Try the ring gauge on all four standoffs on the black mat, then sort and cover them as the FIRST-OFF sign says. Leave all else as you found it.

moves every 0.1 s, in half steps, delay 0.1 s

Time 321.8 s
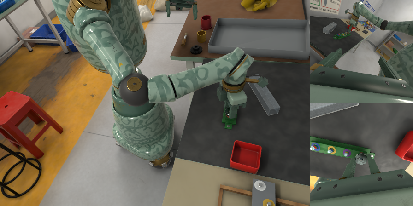C548 R538663372499600500513500401034e468605356 L509623479496528404405469494110e486598599

R499498503502390499500
R499498503500388500500e500512507
R499498503500388500500
R499500503503388501500
R498498504503388501500
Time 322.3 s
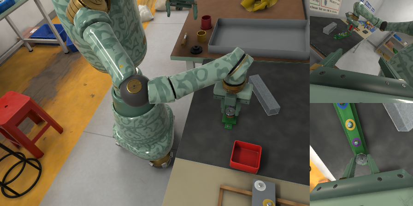C548 R539663371499600500592501462034e468607357 L510623479496528404405469494110e486598599

R498498504503388501500
R498498504501388502500
R496498505501388502500
R495500503503388501500
R495500503503388501500
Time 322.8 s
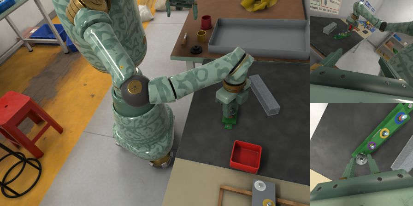C548 R539663371499600500573501569034e468608358 L510623479496528404405469494110e486598599

R495500503501388502500e500512507
R495500503501388502500
R497500502501388502500
R496500500501388502500
R496498500501396502512
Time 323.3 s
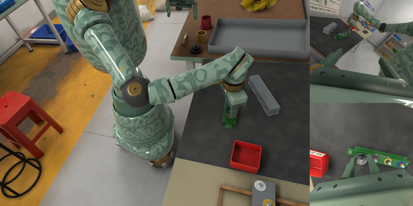C548 R539663372500600500476500597034e468610359 L510623479496528404405469494110e486598599

R496498500501436502500
R496498500501486502500
R497500499501544502500
R500500500500590500500
R500500500498610501500
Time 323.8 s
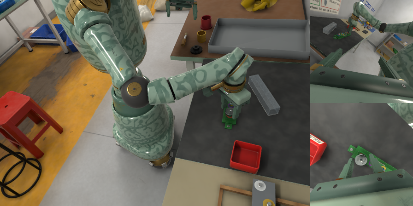C548 R538663372499600501462499593046e467610359 L509623479496528404405469494110e486598599

R500498500498612501500e502498499
R498498501500612500500
R498500501500612500500
R499498498498610501500
R500498500498612501500
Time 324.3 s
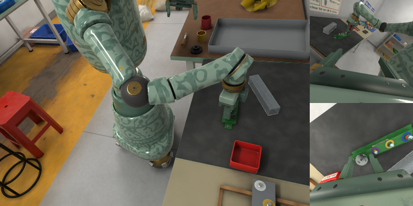C548 R538663372499600501561500579046e468609358 L509623479496528404405469494110e486598599

R500500500500612500500
R500500500500612500500
R498500501498612501500
R498498501498612501500
R500498500500610500500
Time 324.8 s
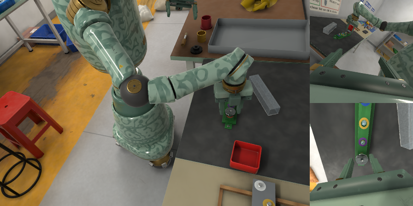C548 R538663372499600501599501486046e468607357 L509623479496528404405469494110e486598599

R500498500500610500500e500500500
R498500501500612500500
R498500501498612501500
R500498500498612501500
R500498500500612500500
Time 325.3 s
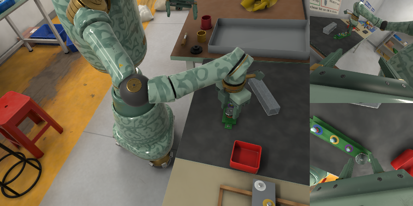C548 R538663372499600500538501408046e468606356 L509623479496528404405469494110e486598599

R500498500500612500500
R500500500500610500500
R500500500500610500500
R497500499498604501500
R498498501498566501500
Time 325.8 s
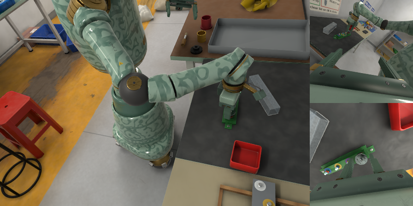C548 R539663372499600501440500420046e468604355 L509623479496528404405469494110e486598599

R500498500500524500500
hold
hold
R498500501500498500478
R498498501500490500500
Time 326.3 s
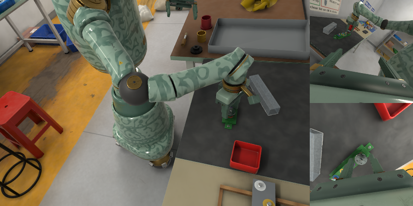C548 R539663372499600501425499434043e469603355 L509623479496528404405469494110e486598599

R498498501500452500500
R498498501502412499500
R499498503502392499500
R499498503502388499500
R499498503500388500500
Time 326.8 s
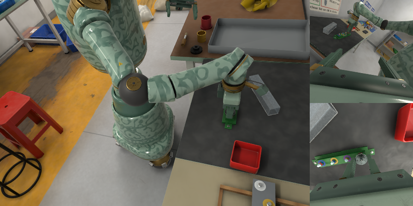C548 R539663371499600500482500402034e468604355 L509623479496528404405469494110e486598599

R499500503501388502500e500512507
R499500503501388502500
R498498504503388501500
R498498504503388501500
R498498504503388501500
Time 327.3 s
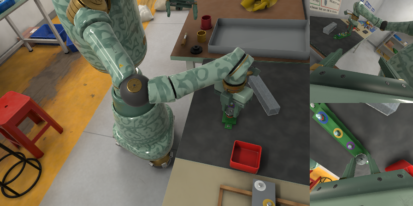C548 R539663371499600500569501427034e468606356 L510623479496528404405469494110e486598599

R496498505501388502500
R495498503501388502500
R495500503501386502500
R495500503501388502500e500512507
R495500503501388502500
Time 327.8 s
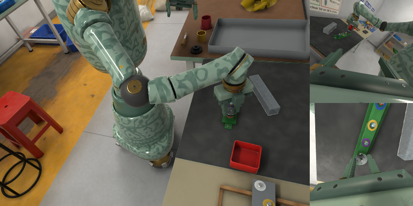C548 R539662372500600500594500533034e468607357 L510623479496528404405469494110e486598599

R494500501501388502500
R496500500501388502500
R496500500501388502500
R496500500501388502500
R496500500501388502500
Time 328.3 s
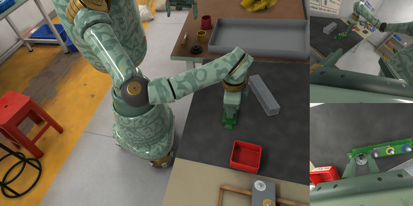C548 R539662372500600501528499596034e467609358 L509623479496528404405469494110e486598599

R496500500501388502500e501510509
R497498499501396502512
R497498499500436500500
R497500499500486500500
R498500501500544500500
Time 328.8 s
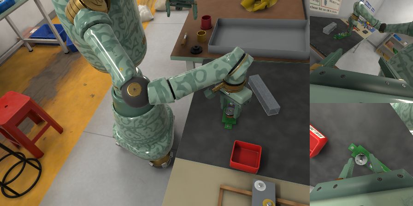C548 R538662372499600501442499581046e467611359 L509623479496528404405469494110e486598599

R500498500498590501500
R500498500498608501500
R500500500500612500500
R499498498500612500500
R497498499500612500500
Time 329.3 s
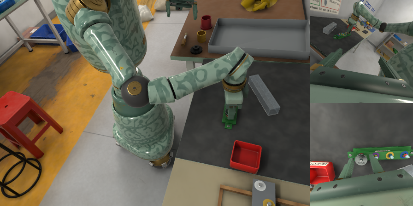C548 R539662372499600501523499597046e468609358 L509623479496528404405469494110e486598599

R498500501498612501500
R501500502498612501500
R500498500500612500500
R499498498500612500500e499500498
R497500499498612501500
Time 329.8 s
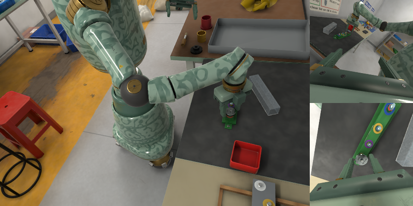C548 R539662372499600501596501528046e468607357 L509623479496528404405469494110e486598599

R498500501498612501500
R500498500500610500500
R500498500500612500500
R498500501498612501500
R501500502498612501500
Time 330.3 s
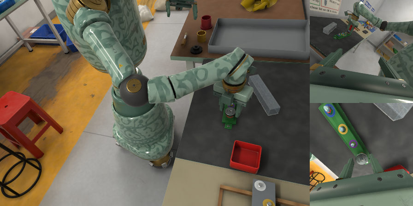C548 R538662372499600501572501431046e468606356 L509623479496528404405469494110e486598599

R500498500500610500500
R500498500500612500500
R498498501500612500500
R498500501500612500500
R500500500498612501500
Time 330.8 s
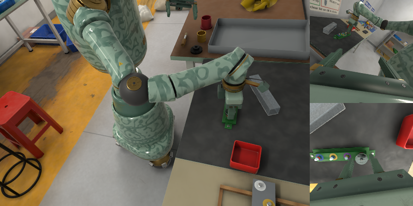C548 R539662372499600501476501403046e468604355 L509623479496528404405469494110e486598599

R500498500498602501500
R500498500500564500500
R498500501500524500500
hold
hold
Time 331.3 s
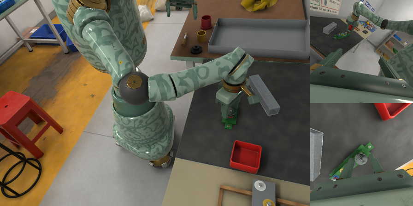C548 R538662372499600501425499434046e469603355 L509623479496528404405469494110e486598599

R500498500500498500478
R500498500500490500500
R500498500502452499500
R497500499502410499500
R498500501502392499500e496512505
R500500500500390500500
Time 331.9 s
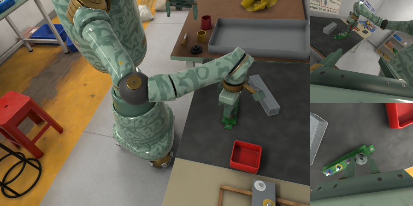C548 R538662372499600501453500412034e468603355 L509623479496528404405469494110e486598599

R500500500500388500500
R498500501502388499500
R498500501502388499500
R499500503500388500500
R499500503500388500500
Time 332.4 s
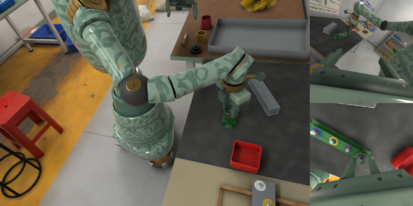C548 R539662371499600501552501415034e468605356 L509623479496528404405469494110e486598599

R498500504503390501500
R498500504503388501500
R498500504501388502500e500512507
R498500504501388502500
R498500504503388501500
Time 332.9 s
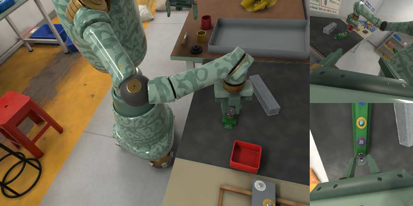C548 R539662371499600500600501502034e468607357 L510623479496528404405469494110e486598599

R497500502503388501500
R497500502501388502500
R497500502501388502500
R496500500501388502500
R496500500502388499500e497512506
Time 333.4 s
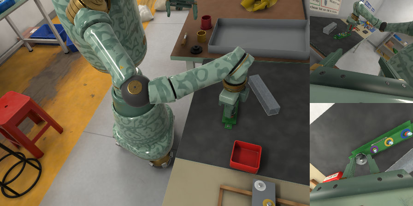C548 R539662372499600500548500588034e468609358 L510623479496528404405469494110e486598599

R496500500502388499500
R496500500501388502500
R497500502501396502512
R497500502501436502500
R497498499500486500500
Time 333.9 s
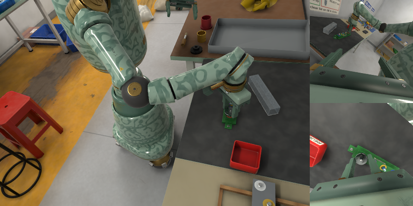C548 R539662372499600501450499586046e467611359 L509623479496528404405469494110e486598599

R499498498500542500500
R500500500498586501500
R500500500498606501500
R500498500500610500500
R500498500500610500500
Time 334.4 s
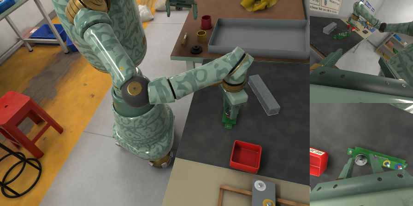C548 R538662372499600500491499600046e468610359 L509623479496528404405469494110e486598599

R500498500498610501500
R500498500498610501500e499500498
R498500501500608500500
R498500501500608500500
R500498500498608501500
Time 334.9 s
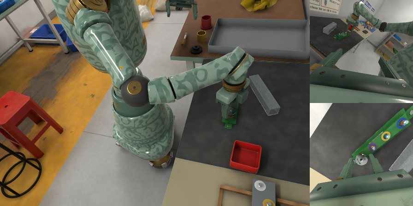C548 R539662372499600501574500567046e468609358 L509623479496528404405469494110e486598599

R500498500498610501500
R497500499498610501500
R497500499500610500500
R500498500500608500500
R501498502498608501500
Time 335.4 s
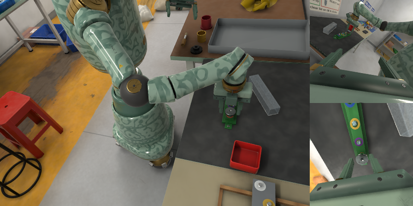C548 R538662372499600501592501462046e468606356 L509623479496528404405469494110e486598599

R500500500498610501500
R500500500500610500500
R500498500500608500500
R497498499498608501500
R498498501498608501500e497500499
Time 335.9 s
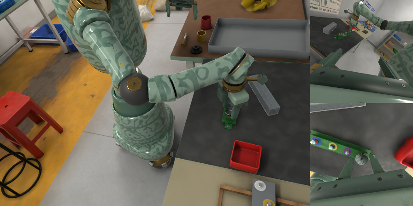C548 R539662372499600501516501401046e468604355 L509623479496528404405469494110e486598599

R498500501500610500500
R500500500500610500500
R500498500500608500500
R500498500498608501500
R500498500498608501500
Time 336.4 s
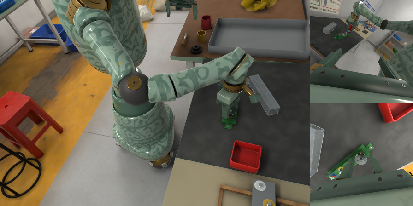C548 R539662372499600501431500428046e468603355 L509623479496528404405469494110e486598599

R498500501499608498500
R498500501499610498500
R500498500500602500500
R500498500500564500500
hold
